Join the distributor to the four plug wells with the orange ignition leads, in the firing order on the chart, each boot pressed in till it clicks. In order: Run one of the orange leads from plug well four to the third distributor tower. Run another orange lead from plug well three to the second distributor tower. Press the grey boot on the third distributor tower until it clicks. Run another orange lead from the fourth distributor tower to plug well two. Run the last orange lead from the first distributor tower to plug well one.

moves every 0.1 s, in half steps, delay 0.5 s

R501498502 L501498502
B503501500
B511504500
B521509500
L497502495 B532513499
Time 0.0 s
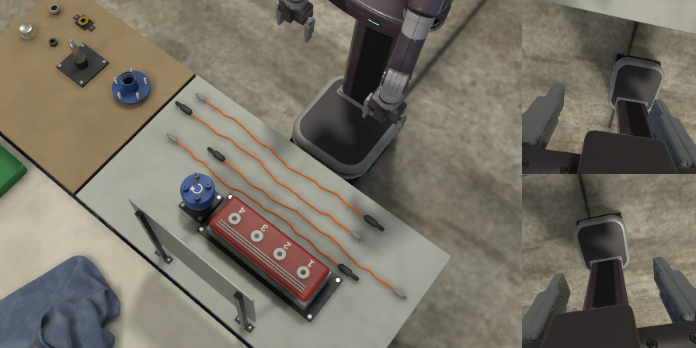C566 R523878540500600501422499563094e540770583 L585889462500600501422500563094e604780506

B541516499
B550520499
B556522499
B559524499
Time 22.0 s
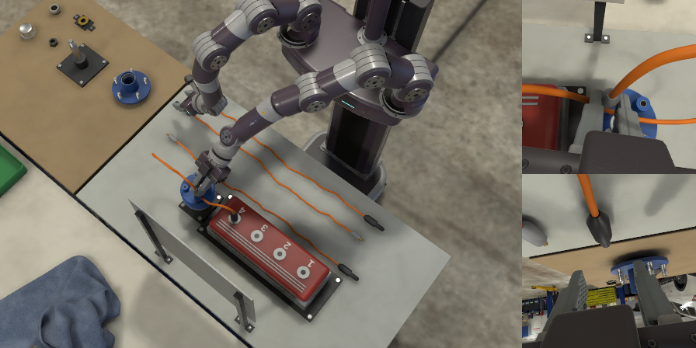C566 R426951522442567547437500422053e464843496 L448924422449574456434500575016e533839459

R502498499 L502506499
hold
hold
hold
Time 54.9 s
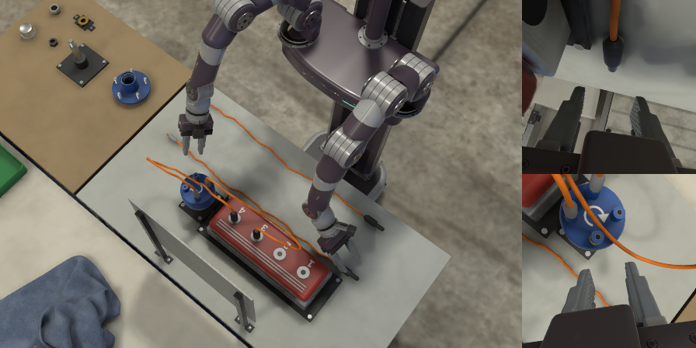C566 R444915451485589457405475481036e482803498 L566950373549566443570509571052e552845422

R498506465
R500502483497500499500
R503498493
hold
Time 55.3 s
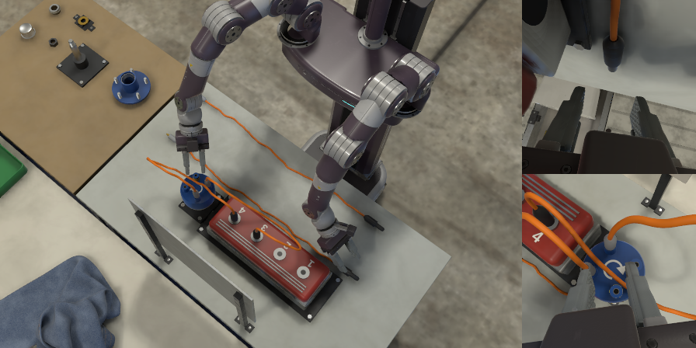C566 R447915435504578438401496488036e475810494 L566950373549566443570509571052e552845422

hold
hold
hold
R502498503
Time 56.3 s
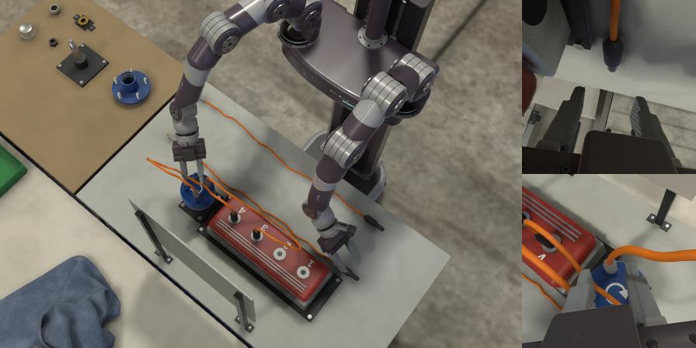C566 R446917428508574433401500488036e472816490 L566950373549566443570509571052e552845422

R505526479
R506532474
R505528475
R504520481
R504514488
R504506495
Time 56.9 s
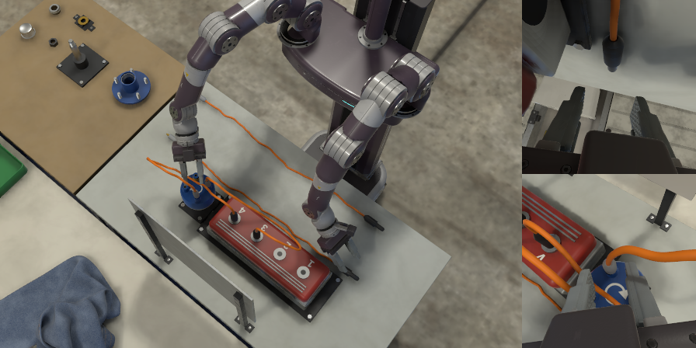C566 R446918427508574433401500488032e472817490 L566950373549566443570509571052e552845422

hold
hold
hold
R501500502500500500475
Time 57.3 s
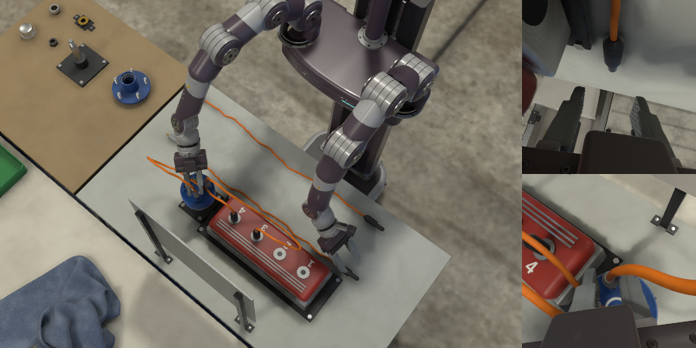C566 R447924422508574434401500488025e472823486 L566950373549566443570509571052e552845422

hold
hold
hold
R504502502
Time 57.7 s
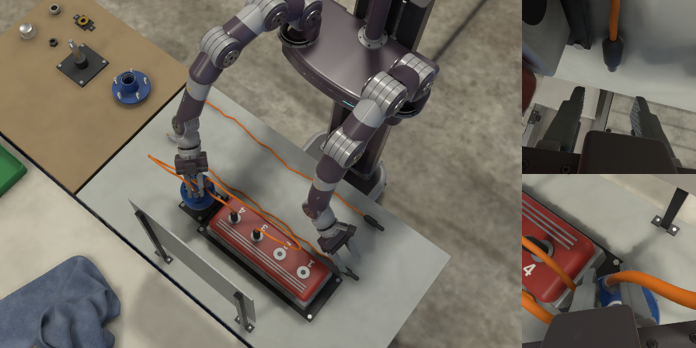C566 R447925421508574433401500488025e472824485 L566950373549566443570509571052e552845422

R503510501
R503518501
R503524501
R503526501
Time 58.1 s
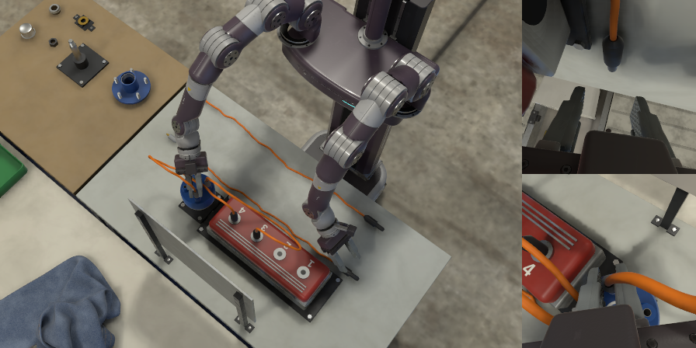C566 R447925421508574433401500488017e472825485 L566950373549566443570509571052e552845422

R503524501
hold
hold
R501516502
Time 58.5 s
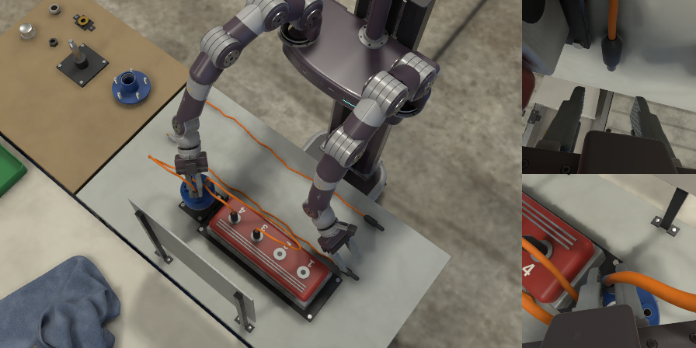C566 R447926421508573433401500488017e472826485 L566950373549566443570509571052e552845422

R501508502
R504502502
R504496502
R504494502
hold
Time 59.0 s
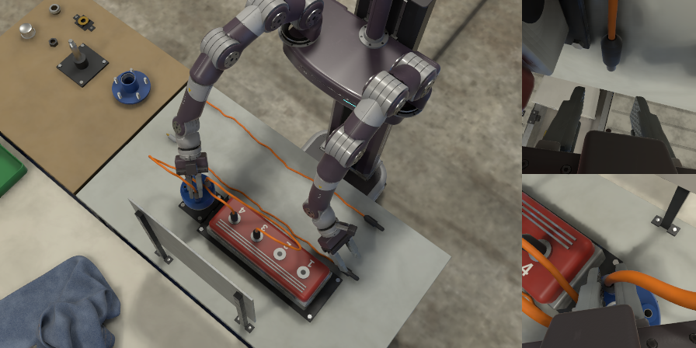C566 R447927421508573433401500488017e471827485 L566950373549566443570509571052e552846422

hold
hold
hold
R502494503500500500510
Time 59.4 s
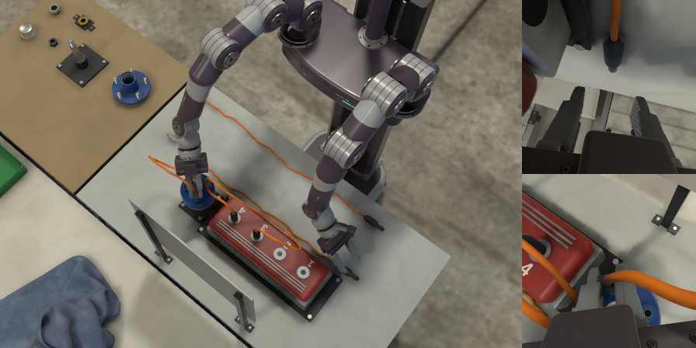C566 R447927421508574433401500489017e472826485 L566950373549566443570509571052e552846422

hold
hold
hold
R501492509
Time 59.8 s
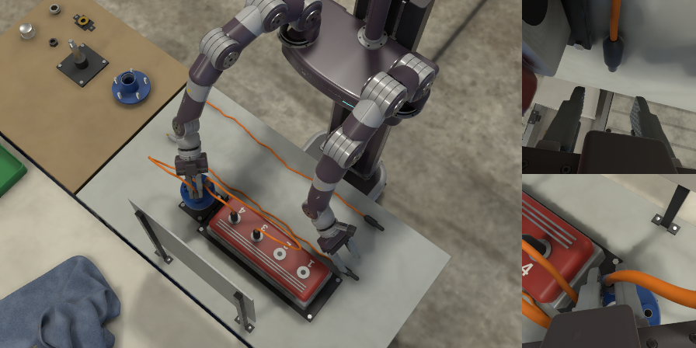C566 R447927421508574434401500489017e472826485 L566950373549566443570509571052e552845422

R499476523
R500462539
R502456555
R506458569505498504500
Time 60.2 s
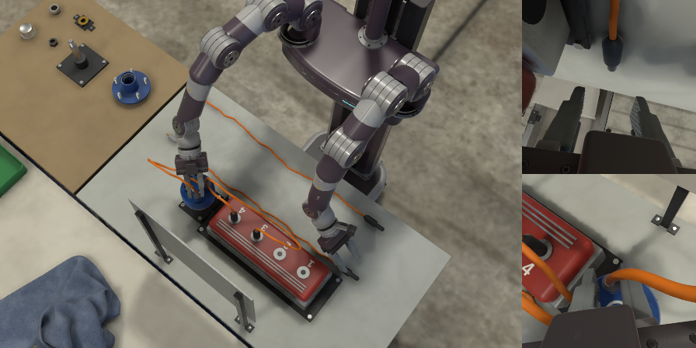C566 R447926421508574434401500489026e472825485 L566950373549566443570509571052e552845422

R513466581515494514500
R517476588525490522526
R522486592531488527500
R520494593535486529500
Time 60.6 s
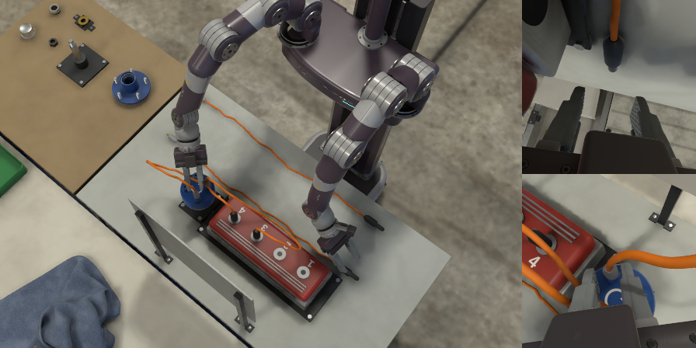C566 R447921427507574433401500489027e472820488 L566950373549566443570509571052e552845422

R517500595538486530500
R504508594539484529500
R490516592539484529500
R472524585542484529500
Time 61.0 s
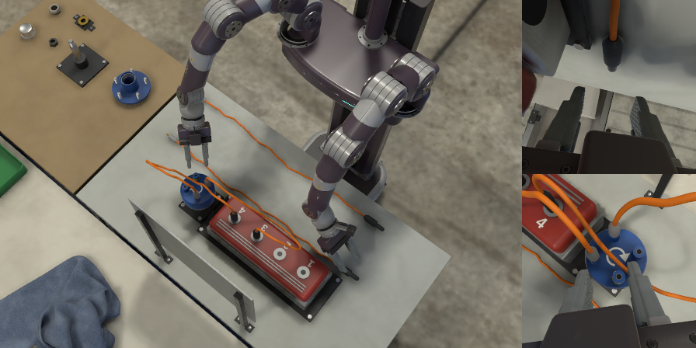C566 R449914444501582443402490483052e475807496 L566950373549566443570509571052e552845422

R455530575542484529500
R445536565543484526500
R437540556544484525500
R435544547546486524500
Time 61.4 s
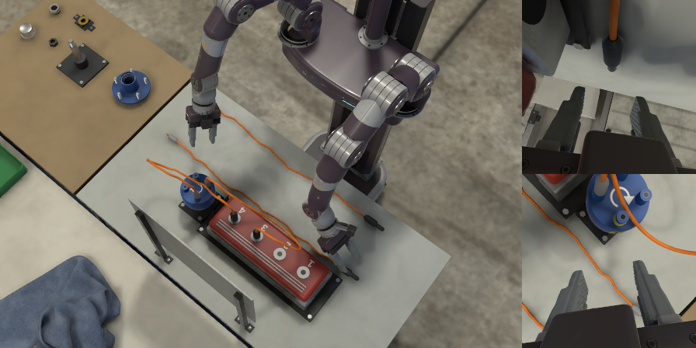C566 R451915464487593465408476468053e482799501 L566950373549566443570509571052e552845422

R438550543546486521500
R445556540546488521500
R449562538546488521500
R454564532548490520500
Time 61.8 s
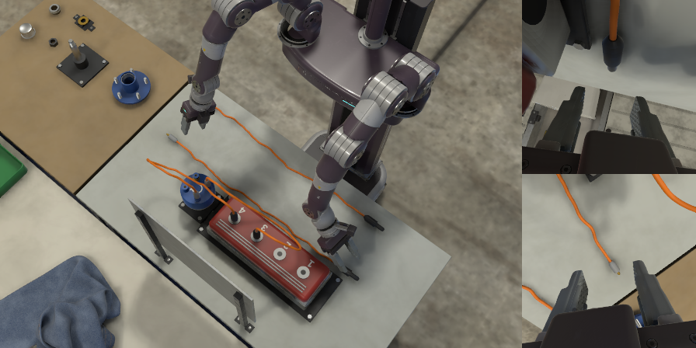C566 R441922478472595491419471449053e481802501 L566950373549566443570509571052e552845422

R462562526550490519500
R470554520544492518500
R479544515539494517500
R488526511528496512500
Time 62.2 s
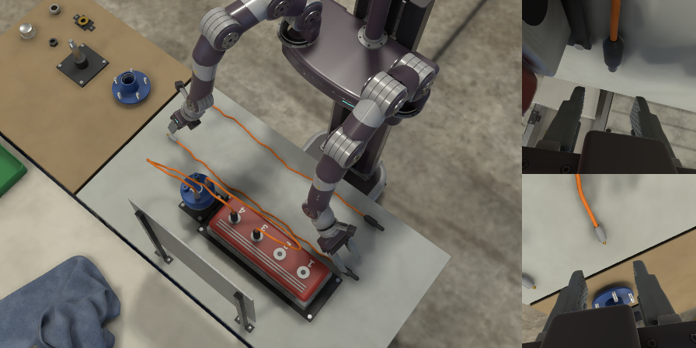C566 R427933487458589518429480433053e473814492 L566950373549566443570509571052e552845422

R496510505513496505500
hold
hold
hold
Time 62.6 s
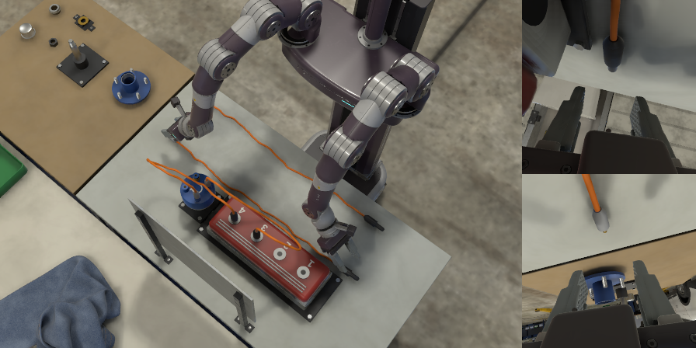C566 R419946492446573542435495424053e469836484 L566950373549566443570509571052e552845422

R500524500501500502476 L497520495498500501481
R498548501 L493542490497498502500
R497556499 L493550490498498504500
R499550498498500501500 L494546492498500504500
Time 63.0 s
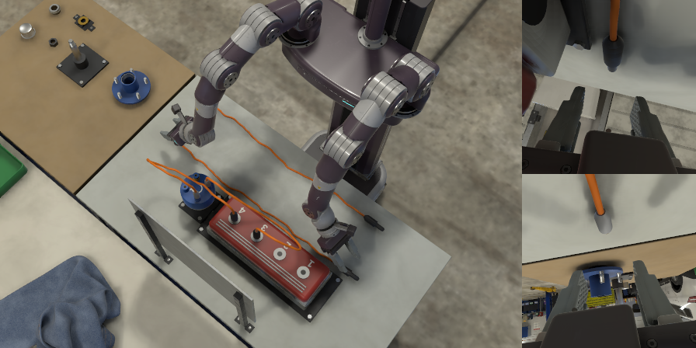C566 R418949493443567547437500423053e470845482 L566950373549566443570509571052e552845422

R503540501 L499538498
R504528502 L501526502
R501516502 L501514502
R500508500 L500506500
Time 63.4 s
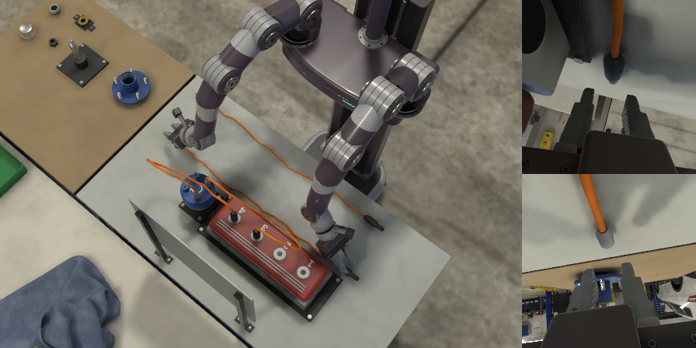C566 R417955493443567548436501423029e470851482 L565956372549566443569510571033e552850422

hold
hold
hold
R503498501500500500472 L503504501503500501467
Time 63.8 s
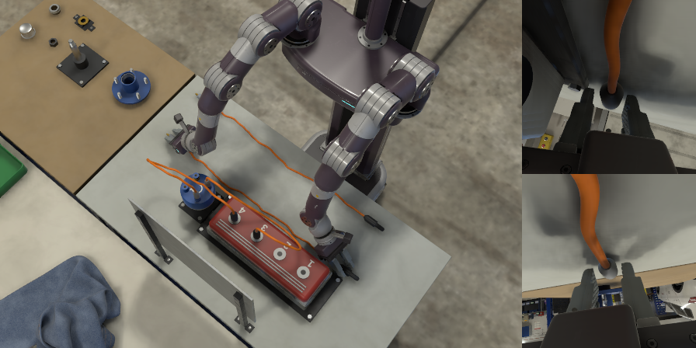C566 R417963493442566548436500423029e471860482 L564963371548566442569511571033e552859422

hold
hold
R500498500
L504504502500500500500
hold
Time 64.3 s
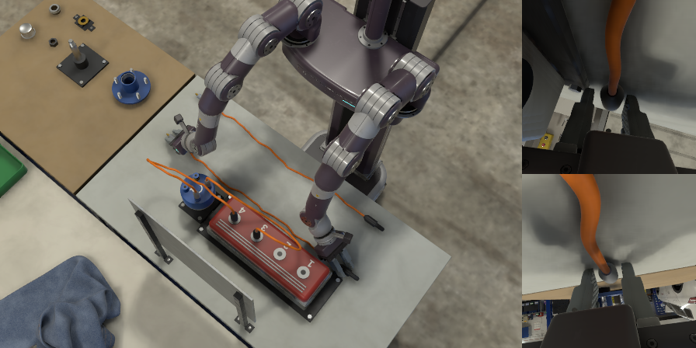C566 R417964493442567547436500423029e471862483 L564963371548566442569512571033e552860422

hold
R503484498494508502500 L502492506501488509500
R507468495486518505500 L500478507500476517500
R508454494483524507500 L497462507498466526500
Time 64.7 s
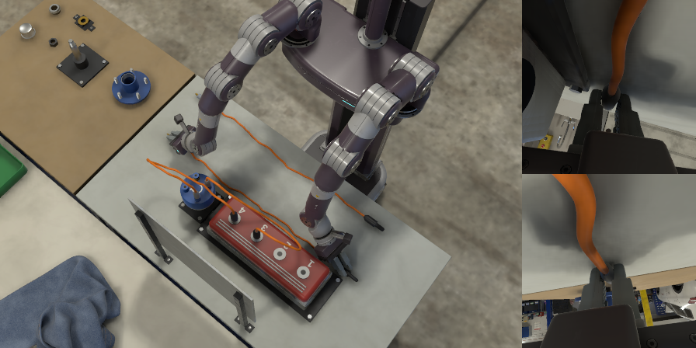C566 R417964493443567548436500423012e471862483 L564964371548566442569512571017e552860422

R511448495482528505500 L498454508496460529500
R513444494479530505500 L497450509498458533500
R512444492478528503500 L495450511499460534500
R512444489478528503500 L492452510502462535500
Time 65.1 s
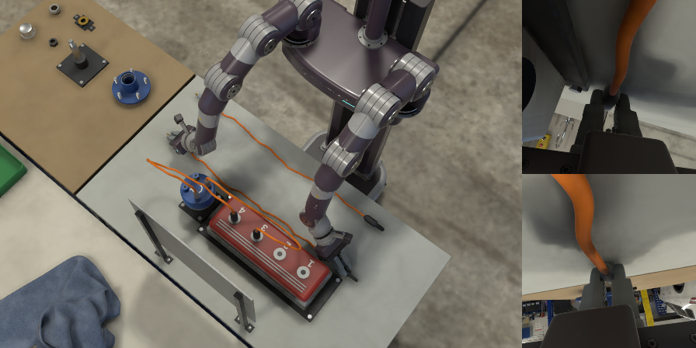C566 R417963493443567547435498424011e471860482 L564963371548567444566514573015e552859422

R514444485477528502500 L491452511503464537500
R516448481474526501500 L488452511503466539500
R518450480472522498500 L486454512504468541500
R518452477471520496500 L483456514505470543500
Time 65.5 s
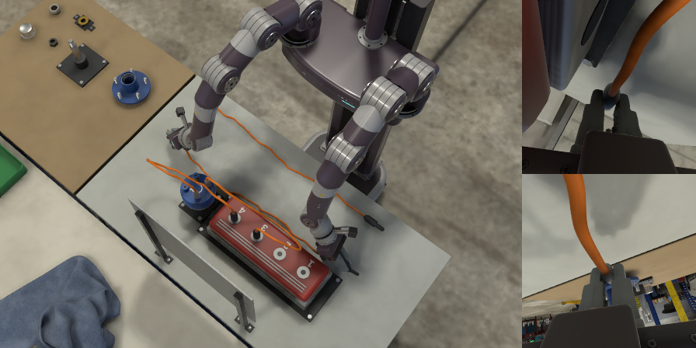C566 R419953491449572548422485439011e470848481 L563955373547576455540527587015e554847420

R519454475471520496500 L479458515505472543500
R521458471468520496500 L475460517505474545500
R522462465467518494500 L474460518506476547500
R525464463465516492500 L471462518504480548500
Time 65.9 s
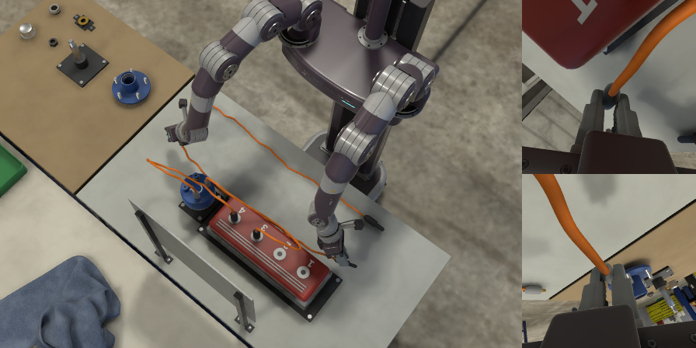C566 R422942487456579543413474459011e471834482 L560945374535587467508533594015e558831419

R528468459463514492500 L466466518503482547500
R528472459463514492500 L464470522504484544500
R528476456463514492500 L461472525502484542500
R529478453461512493500 L459476526500486542500
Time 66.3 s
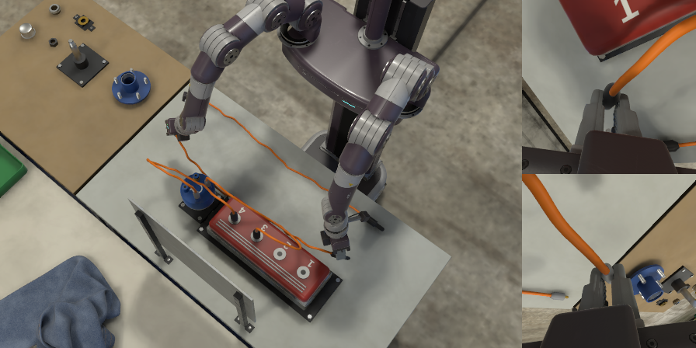C566 R426933482463588531407469478011e472820485 L556936377513596474479528594015e565818419

R529480453462512495500 L457478525500486539500
R530482455462514495500 L457480525499488534500e503500515
R530484452462514495500 L454480522497488531500
R528486449463514496500 L455482519495488525500
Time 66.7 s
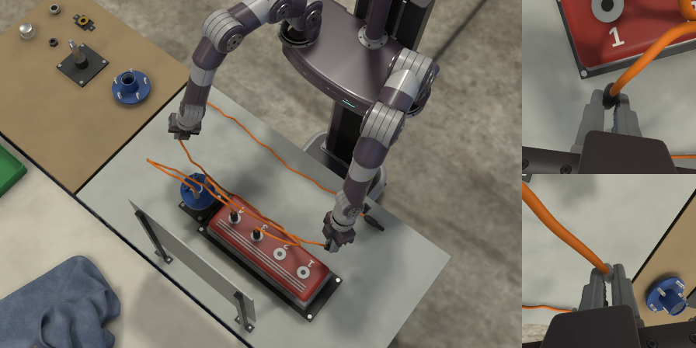C566 R431926473470595511405470497011e475810488 L548929381484596476459516590015e570809419

R527488447463516496500 L453482516495488521500
R523488445464518498500 L453486513494490516500
R520490445466518497500 L451488507494490512500
R512494443467518498500 L454494497493490507500
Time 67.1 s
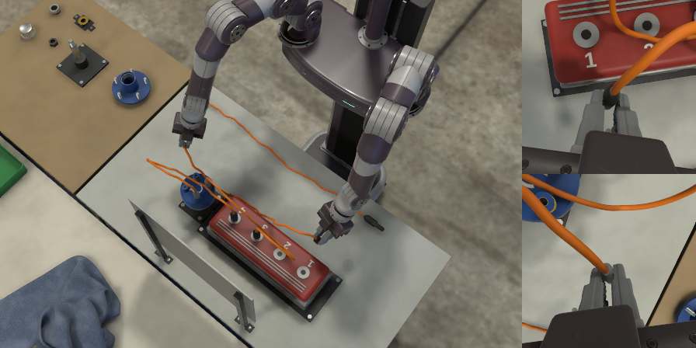C566 R437922463474596488404476514011e477805491 L539925385462588472446504584015e572807421

R502498443468518500500 L455498487493488505500
R492502450468520500500 L461502483494488502500
R486506459470520499500 L471504479492488498500
R486506469473518499500 L479506480492490498500
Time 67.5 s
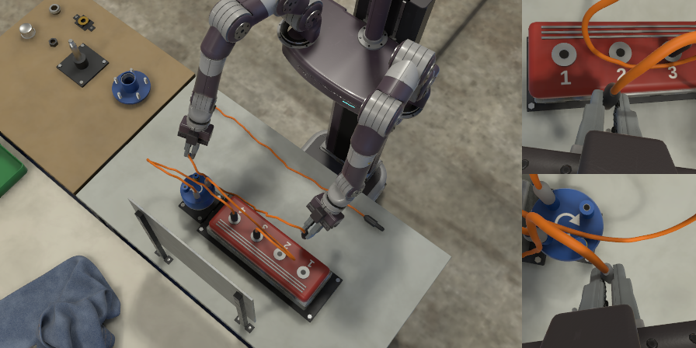C566 R442919451473591467406484531011e480804491 L529922388452581465439498579015e568808426

R488506479478516500500 L485504486493490497500
R496502491487510502500
hold
hold
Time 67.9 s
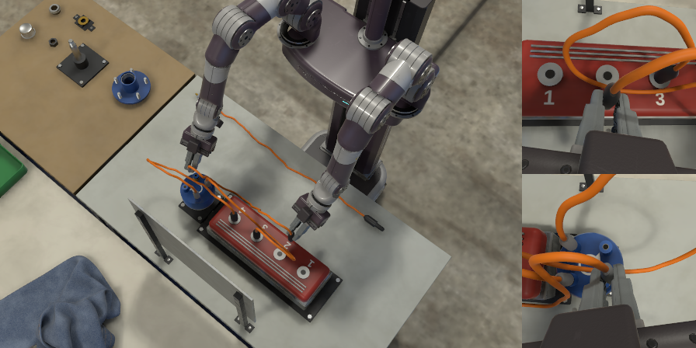C566 R442919440468582452412493547011e481809488 L519922386453577457433500574015e562811429

L503498501
R501500502
hold
hold
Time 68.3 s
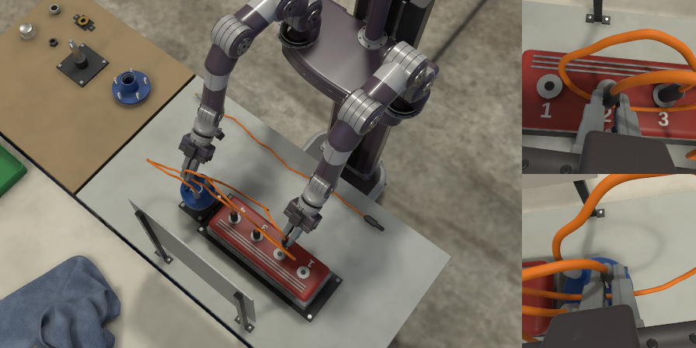C566 R439921434462574444418501557011e480814486 L516923383458576451428504569015e558814430

hold
hold
hold
hold
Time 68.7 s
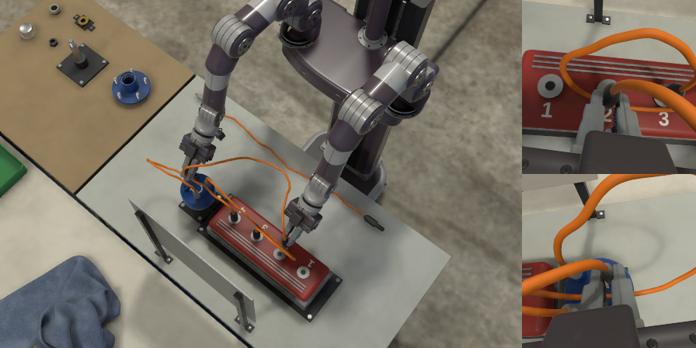C566 R439921434462573443418501557011e480814486 L516923383458576451428504569015e558814430

hold
hold
hold
hold
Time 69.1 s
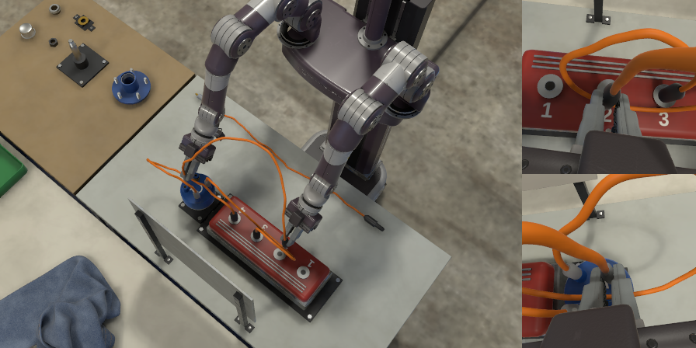C566 R439921434462573443418501557011e480814486 L516923383458576451428504569015e558814430

hold
hold
hold
hold
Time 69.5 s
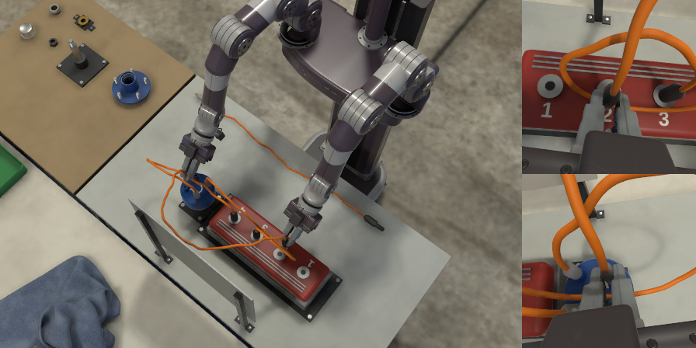C566 R439921434462573443418501557011e480814486 L516923383458576451428504569015e558814430

hold
hold
hold
hold
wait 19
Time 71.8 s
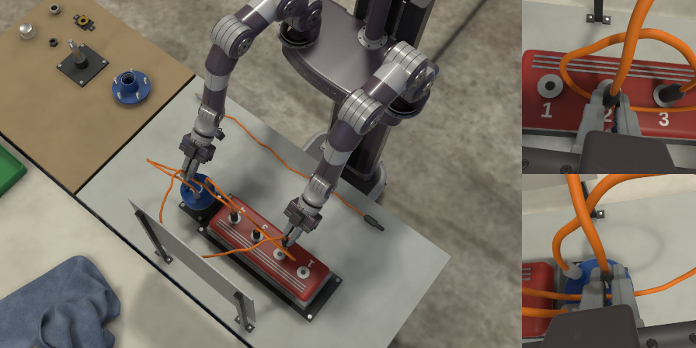C566 R439921434462573443418501557011e480814486 L516923383458576451428504569015e558814430

hold
hold
hold
hold
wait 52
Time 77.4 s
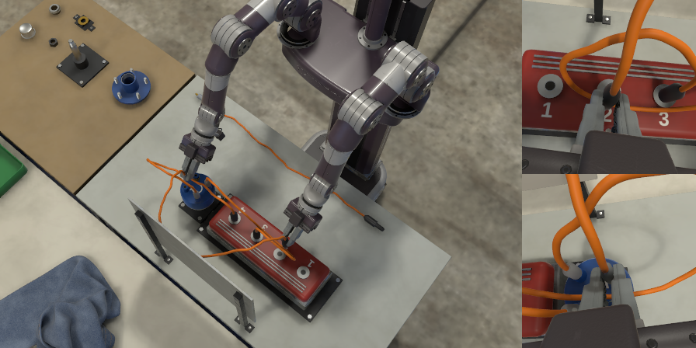C566 R439921434462573443418501557011e480814486 L516923383458576451428504569015e558814430

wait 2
R498502494 L493500493499500503500
R494508487 L483506483501500504500
R493512486499500503500 L481510479503500505500
R495514489 L483512483503500505500
R499512496 L490510490
R500508500498500501500 L496510498
